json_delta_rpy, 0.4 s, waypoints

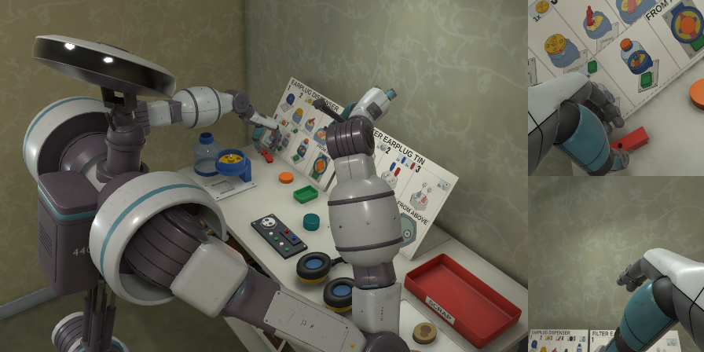R 641 -70 561, 40 74 -55, 89 -15 43, 119, tips 21 -14 152, 30 130 154, 6 130 155. L 842 566 55, 0 0 -100, -97 22 0, 34, tips 21 -31 154, 34 -85 155, 9 -86 155. Camera -253 -874 1193, 49 65 -58, 80 -60 0

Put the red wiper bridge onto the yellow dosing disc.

{"right": {"position": {"x": 0.7, "y": -0.1, "z": -0.2}, "thumb": {"thumb_x": -0.1, "thumb_y": 0.0, "thumb_z": 0.0}, "index": {"index_x": 0.0, "index_y": -0.1, "index_z": 0.0}, "middle": {"middle_x": 0.0, "middle_y": -0.1, "middle_z": 0.0}}, "left": {"position": {"x": 1.5, "y": 0.2, "z": -34.4}, "rotation": {"roll": -0.3, "pitch": -0.4, "yaw": -0.5}, "thumb": {"thumb_x": 0.1, "thumb_y": -0.5, "thumb_z": 0.0}, "index": {"index_x": 0.0, "index_y": 0.5, "index_z": 0.0}, "middle": {"middle_x": 0.0, "middle_y": -0.3, "middle_z": 0.4}}}
